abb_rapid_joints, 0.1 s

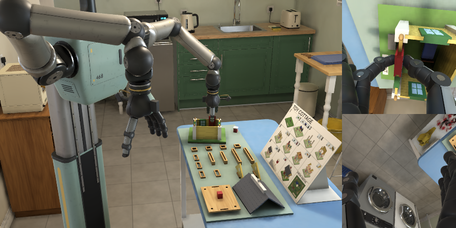R joints 138 40 -130 111 -73 31 62, 496 -252 1242, 0 0 -100, 0 100 0, 126, tips 0 -75 145, 23 74 147, 0 74 147, -23 74 147. L joints 78 103 -117 94 -52 -5 -160, 216 665 907, -4 8 -100, 48 -87 -9, 6, tips 0 13 144, 23 -87 141, 0 -10 146, -23 -79 145. Torso joints 886. Base. Camera 1115 -977 1722, -54 75 -39, 82 57 -3
T_ROB_R: MoveAbsJ [138.3,40.1,-129.8,110.5,-72.8,31.0,62.5], vmax, fine, tool0;
T_ROB_R: g_MoveTo 126.1;
T_ROB_R: Set_thumb [0.0,-75.3,145.1];
T_ROB_R: Set_index [23.0,73.6,146.7];
T_ROB_R: Set_middle [0.0,73.6,146.7];
T_ROB_R: Set_ring [-23.0,73.6,146.7];
T_ROB_L: MoveAbsJ [77.6,102.8,-117.5,94.3,-51.9,-4.9,-160.0], vmax, fine, tool0;
T_ROB_L: g_MoveTo 5.5;
T_ROB_L: Set_thumb [0.0,12.8,144.2];
T_ROB_L: Set_index [23.0,-87.3,141.1];
T_ROB_L: Set_middle [0.0,-10.5,145.6];
T_ROB_L: Set_ring [-23.0,-79.0,144.9];
Set_torso [885.7];
Set_base [0.0,0.0,0.0];

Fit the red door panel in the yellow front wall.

T_ROB_R: MoveAbsJ [138.4,40.1,-129.8,110.6,-72.8,31.0,62.5], vmax, fine, tool0;
T_ROB_L: MoveAbsJ [76.6,101.3,-119.3,93.3,-49.0,-4.6,-159.4], vmax, fine, tool0;
T_ROB_L: g_MoveTo 0.0;
T_ROB_L: Set_thumb [0.0,1.8,139.7];
T_ROB_L: Set_index [23.0,-89.9,139.8];
T_ROB_L: Set_middle [0.0,6.0,137.9];
T_ROB_L: Set_ring [-23.0,-79.4,144.6];
Set_base [0.1,-0.1,0.0];
